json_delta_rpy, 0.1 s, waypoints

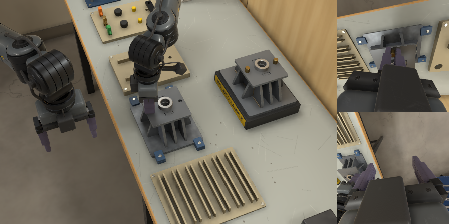R 355 -102 246, 0 0 -100, 0 -100 0, 94. L 221 131 96, 0 1 -100, -94 34 0, 12. Base. Camera 990 -113 1070, -59 23 -78, 37 93 -1

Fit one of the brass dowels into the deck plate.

{"right": {"position": {"x": 0.1, "y": 0.0, "z": 0.0}}, "left": {"position": {"x": -0.1, "y": 0.2, "z": -0.3}, "rotation": {"roll": 0.0, "pitch": 0.0, "yaw": -0.6}, "grip": 0.28}, "base": {"forward": 0.1, "left": 0.1, "turn_left": 0.0}}
